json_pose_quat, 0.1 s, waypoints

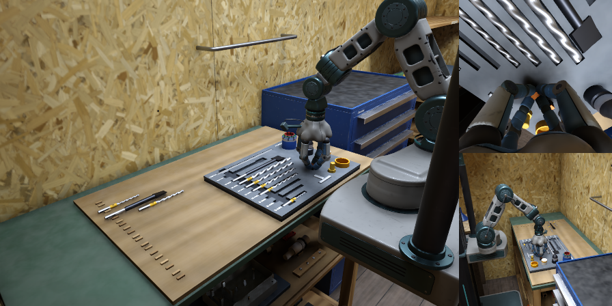R 383 -134 52, -1 0 -100, 0 -100 0, 7, tips 0 -13 157, 14 0 158, 0 13 157, -16 0 158. Base. Camera -178 757 567, 67 -62 -42, -69 -73 -3
{"arm": {"position": [0.383, -0.134, 0.052], "rotation": [0.000, -1.000, 0.001, 0.003], "gripper": 0.007, "thumb": [0.000, -0.013, 0.157], "index": [0.014, 0.000, 0.158], "middle": [0.000, 0.013, 0.157], "ring": [-0.016, 0.000, 0.158]}, "base": [0.000, 0.000, 0.000]}

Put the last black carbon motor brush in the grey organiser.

{"arm": {"position": [0.383, -0.134, 0.051], "rotation": [-0.004, -1.000, 0.000, 0.001], "gripper": 0.013, "thumb": [0.000, -0.017, 0.157], "index": [0.018, 0.000, 0.158], "middle": [0.000, 0.017, 0.157], "ring": [-0.020, 0.000, 0.158]}}
